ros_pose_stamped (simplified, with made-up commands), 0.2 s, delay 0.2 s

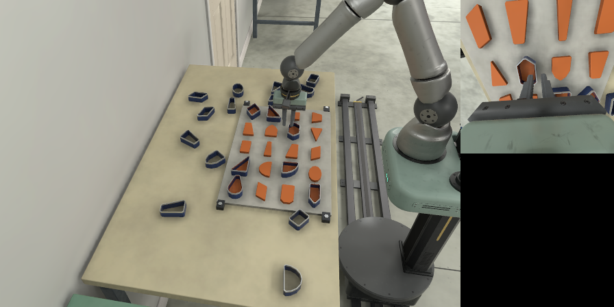R 478 -54 61, 0 -1 -100, 100 1 0, 15. Base. Camera 441 1004 915, 17 -70 -69, -98 -19 -5
pose: {position: {x: 0.4780, y: -0.0539, z: 0.0613}, orientation: {x: 0.705, y: 0.709, z: -0.002, w: 0.002}}
gripper: {position: 0.0154}
base: {forward: 0.0000, left: 0.0000, turn_left: 0.000}

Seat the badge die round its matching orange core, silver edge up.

pose: {position: {x: 0.5208, y: -0.1055, z: 0.0722}, orientation: {x: 0.687, y: 0.727, z: -0.002, w: 0.003}}
